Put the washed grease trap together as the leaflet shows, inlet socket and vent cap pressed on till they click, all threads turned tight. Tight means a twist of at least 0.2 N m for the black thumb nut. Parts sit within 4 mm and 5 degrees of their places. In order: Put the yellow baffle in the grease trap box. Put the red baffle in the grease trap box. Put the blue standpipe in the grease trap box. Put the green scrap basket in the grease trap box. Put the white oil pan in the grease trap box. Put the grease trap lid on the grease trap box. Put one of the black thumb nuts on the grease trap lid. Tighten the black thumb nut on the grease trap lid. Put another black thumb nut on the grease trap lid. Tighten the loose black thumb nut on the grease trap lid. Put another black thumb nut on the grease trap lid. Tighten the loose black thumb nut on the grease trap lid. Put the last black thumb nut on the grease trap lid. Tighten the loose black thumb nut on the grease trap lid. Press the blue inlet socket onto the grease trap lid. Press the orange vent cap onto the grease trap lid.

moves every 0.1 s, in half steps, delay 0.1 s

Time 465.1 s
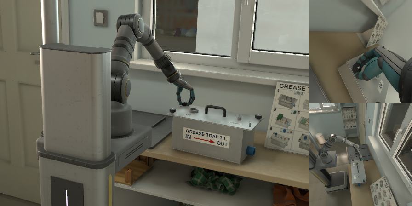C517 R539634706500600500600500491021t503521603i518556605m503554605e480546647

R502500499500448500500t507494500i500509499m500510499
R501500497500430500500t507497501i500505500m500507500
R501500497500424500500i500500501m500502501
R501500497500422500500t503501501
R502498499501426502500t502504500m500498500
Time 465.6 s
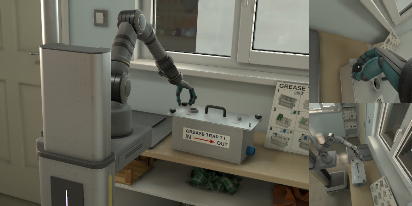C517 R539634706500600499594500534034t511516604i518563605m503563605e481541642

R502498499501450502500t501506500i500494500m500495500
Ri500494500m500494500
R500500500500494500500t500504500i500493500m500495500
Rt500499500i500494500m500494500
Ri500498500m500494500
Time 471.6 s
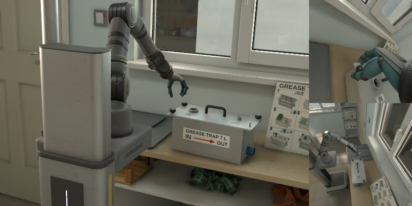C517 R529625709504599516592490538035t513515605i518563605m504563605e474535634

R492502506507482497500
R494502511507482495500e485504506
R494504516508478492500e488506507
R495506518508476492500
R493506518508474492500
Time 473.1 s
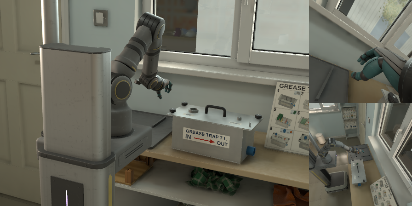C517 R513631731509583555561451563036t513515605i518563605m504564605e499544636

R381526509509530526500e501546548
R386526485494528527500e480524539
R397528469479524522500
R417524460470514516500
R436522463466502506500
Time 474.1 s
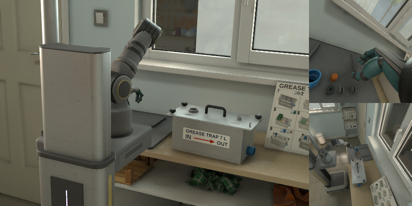C517 R480641725503593536578475557036t513515605i518563605m504564605e496551646

R488510503487470490500
R486510504484464489500
R484512503484460489500
R486512502485460491500
R486514502485458491500
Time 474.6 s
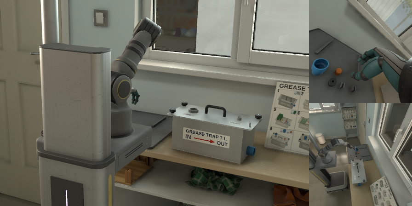C517 R477643726502596527559477577036t513515605i518563605m504564605e496551645

R487514501485458491500
R488514503486456493500
R488514503486458493500
R489514505487456495500
R489516505487456495500
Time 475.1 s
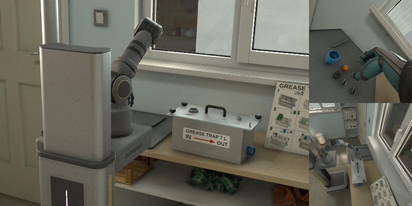C517 R473647726502599516530484594036t513515605i518563605m504564605e497550644

R491518504488456497500
R491520504488456497500
R491520504488456499500
R493524503488458499500
R495526502488458499500
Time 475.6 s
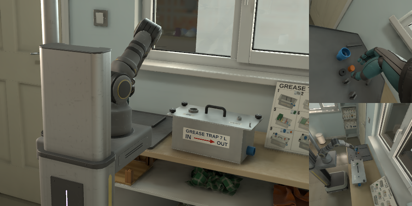C517 R471651727500600507496493600036t513515605i518563605m504564605e496551645

R496524502491464500500
R499518503492470501500
R501512502494482501500
hold
R500500500500498500500
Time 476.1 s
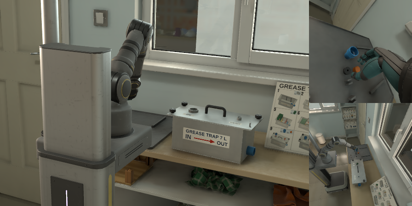C517 R470656727500600500472500596036t513515605i518563605m504564605e489552650

hold
hold
hold
R500522500
R498542501500498500500
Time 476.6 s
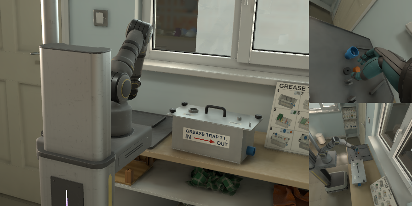C517 R470656727500600500472500596036t513515605i518563605m504564605e488552650

R499560503
R499562503
R501556502
R500544500
R500526500
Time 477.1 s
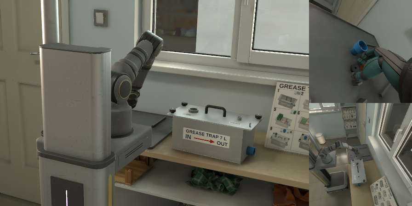C517 R470669727500600500471500596036t513515605i518563605m504564605e498563653

hold
hold
Rt500503500i500498500m500498500
Rt500505500i500495500m500496500
Rt500505500m500496500
Rt500505500i500495500m500496500
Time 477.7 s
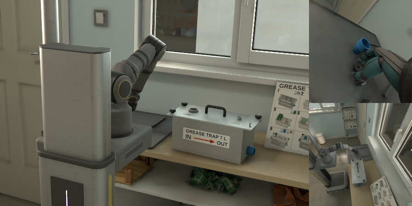C517 R470671727500600500471500596032t513517605i518561605m504562605e501567653

Rt500504500i500495500m500496500
Rt500504500m500496500
Rt500499500i500501500m500496500
Rt500499500i500501500m500496501
Rt500502499i500498499m500501500
Rt501510498i500494499m500500499
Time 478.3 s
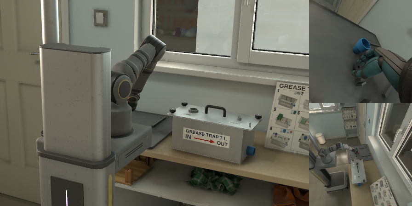C517 R470671727500600500471500596024t513520605i518558605m504556605e501567653

Rt501513497i500492498m500499498
Rt501513497i499492498m500497499
Ri499491498m500496499
Rt501512497
hold
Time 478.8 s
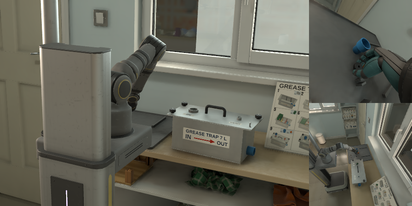C517 R470671727500600500471500596020t513523604i518556605m504556605e501567653

hold
R502474499t501513496i499490497m500496499
R502446499t501514496
R502414499
R503392497i500490497e396394472
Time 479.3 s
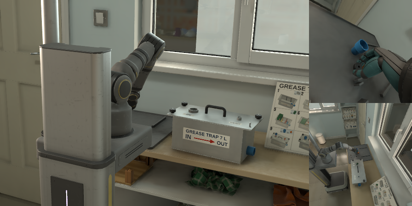C517 R470667727500600500471500596020t512523604i517556605m503556605e499563653

R514376492502500499500t502515495i500489496m500495498e399392455
R525372482505498498500t502517495i500488496e424406437
R545382467510494498500
R563398455514490496500i499489497
R580418443515488494500
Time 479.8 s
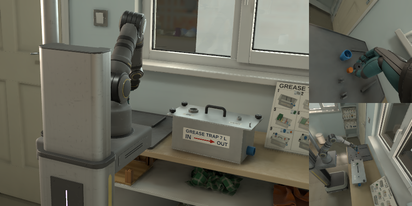C517 R473642725501600504470497595019t512524604i518555605m503556605e482542642

R594438435516488491500
R602458429517492488500
R605474425519500487500
R603484426517514488500
R600490430516528491500
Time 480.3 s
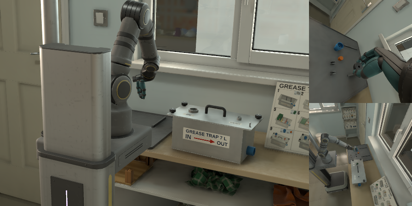C517 R493628711507598517463487592019t512524604i518556605m503556605e485533624

R593492439513538494500
R589492445512542497500
R585492454510544498500
R583492459508544499500
R581492466507544501500
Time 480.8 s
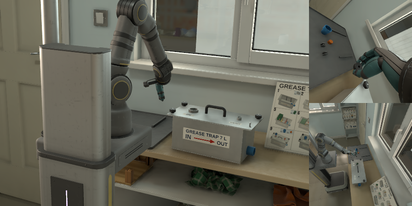C517 R514626697517596524488478597019t512524604i518556605m503556605e483529615

R582492468506544504500
R579490467506546504500
R577490466506546504500
R574490461505546502500
R574492459505544502500
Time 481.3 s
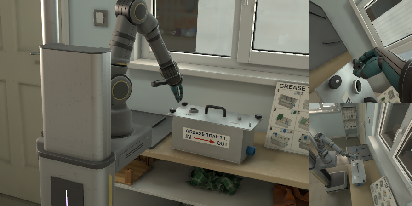C517 R532624689523595522522473594019t512524604i518556605m503556605e482529613

R569492454504544505500
R566492451502544505500
R562490447503546507500
R561490440501544508500
R561490436500544511500
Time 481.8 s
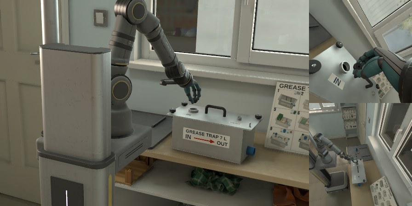C517 R547622678526595516553472580019t512524604i518556605m503556605e482529612

R567488433499542512500
R578488435495534513500
R585490436491524515500
R573496448490510513500
R552496464492500508500
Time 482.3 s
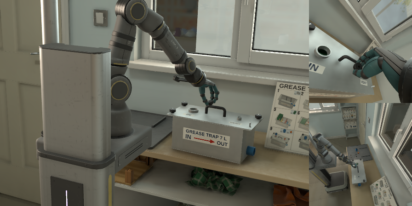C517 R562620663520598508576479562019t512524604i518556605m503556605e484529610

R533496477495494504500
R529492483496490502500
R529494483496490502500
R531492482497488503500
R539494479494480507500
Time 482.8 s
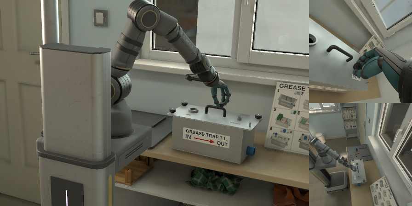C517 R571620657516599504575486565019t512524604i518556605m503556605e494532598

R551492471492468508500
R559492465492460508500
R560492463493456510500
R557496462495456509500t502516495i499488496
R558502463495456509500
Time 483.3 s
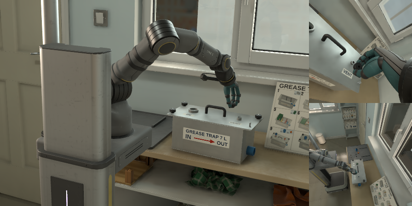C517 R581618650510600501558493581019t512524604i518556605m503556605e510548575

R558512463495456509500
R558520463495458509500
R552528468497464508500
R541530473499472507500
R524522485500482504500
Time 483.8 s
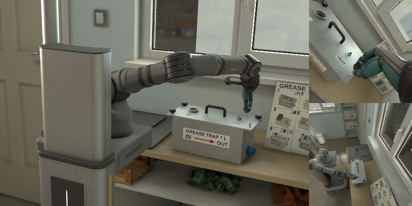C517 R594620641502600500529499596019t512524604i517556605m503556605e522569572

hold
hold
R501500502
hold
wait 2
R500498500
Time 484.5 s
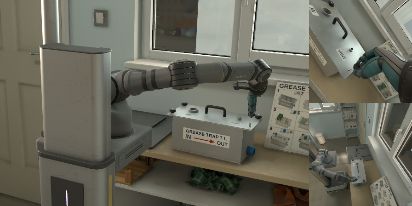C517 R597623639500600500522500598019t512524604i517556605m503556605e525574575

R500500500
R501510502
R500522504
R498528505
R498526505
R499520503
R501516502
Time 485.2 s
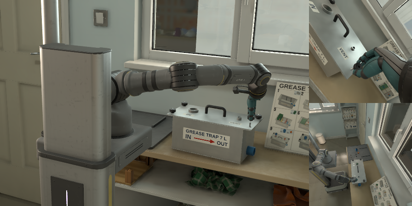C517 R597628639500600500522500598019t512524604i517556605m503556605e526576575

R500512500
hold
hold
R499506503
hold
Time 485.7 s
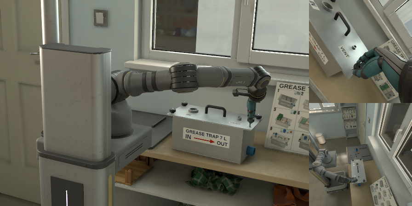C517 R597630639500600501522499598019t512524604i517555605m503556605e526576575

hold
R497506503
R495506504
R494506507
hold
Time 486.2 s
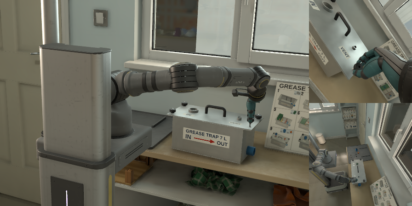C517 R596630640500600501522499598019t512523604i517555605m503555604e526576574

hold
R496506502
R497500499
R497498497
R498498496
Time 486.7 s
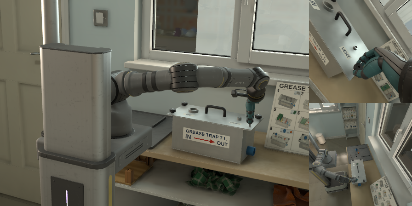C517 R596631640500600501522499598019t511523604i517555605m503556604e526576574

R500500496
R502500495
R503500497
R504500498
R504500498
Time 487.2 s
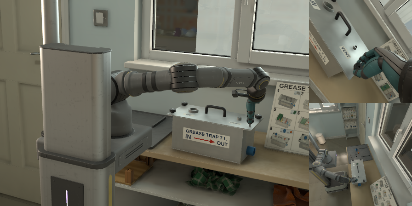C517 R596630640500600501521499598019t512524604i517556605m503556605e526576574

R504500500
R503500503
hold
R500498504
R500498504
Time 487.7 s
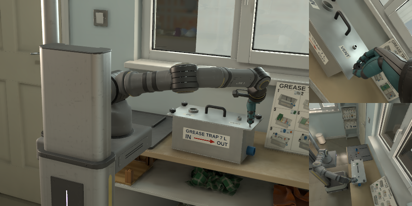C517 R597631640500600501522500598019t513524604i517556605m503556605e526577575

R498498505
R495500504
Re500506496
R496500502
R497500499
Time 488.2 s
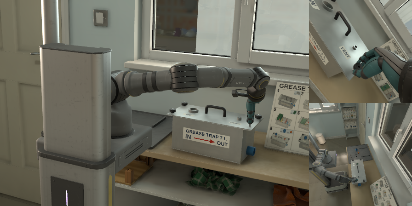C517 R596631640500600500522500598019t512524604i517556605m503556604e526576575

R499498498
hold
hold
R500500500
R500502500
hold
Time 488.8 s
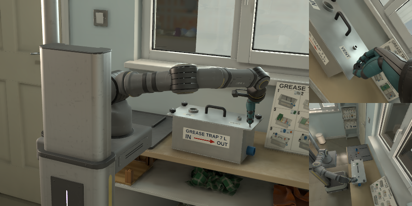C517 R596630640500600501522499598019t512524604i517556605m503556605e526577574

R501502502
R501502502t501515495i500487496m501495498
R500502500
R500502500
hold
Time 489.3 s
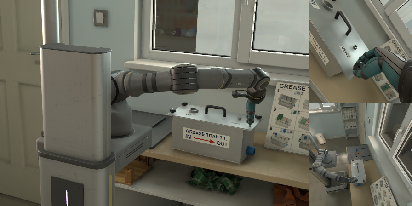C517 R596631640500600501522499598019t511523604i518555605m504556604e526577574

hold
hold
Rt503516496
R498500501
hold
hold
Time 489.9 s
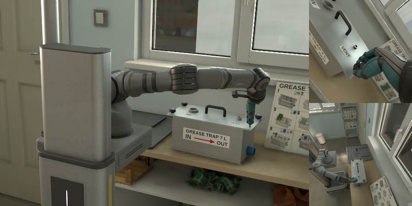C517 R596631640500600501522499598019t511523604i518555605m504556604e526578574

R502506504
R502512505498500501500
R502512505
Rt504516495i498488496m500495499
R501502502
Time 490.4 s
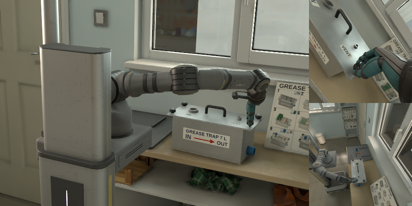C517 R597633640500600500522500598019t512523605i518555605m504556604e527578575

hold
hold
R499500503499538498500t500509498i500494498m500498499
R499498503499576498500t499500500i501500500m500501500
R499500503499604498500m500501500
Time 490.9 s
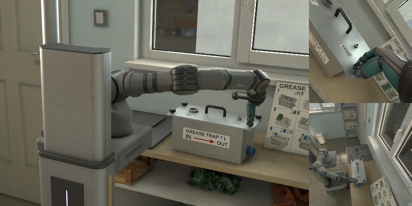C517 R597633640500600499527501596020t514522605i517555605m503554605e526577575

R499502503500610500500
R498504501500612500500t501502500i499499500m500499500e455366605
R498500501502612499500
R499496498502612499500t501503500
R501492497501614497500m500497499
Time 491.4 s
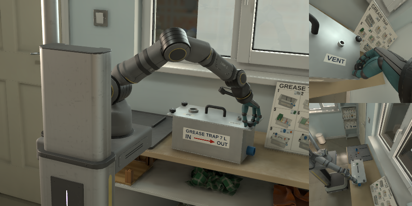C517 R596634641499600499589502546023t513522605i517556605m503557605e517550589

R503492497499614498500t501501500i500497500m500496499
R502494499498614496500i500496499m500495498e499508586
R502494499497614497500m500495499
R500498500497608499500t500501499i499495498m501496498
R496498502497576499500t500502499m501496499
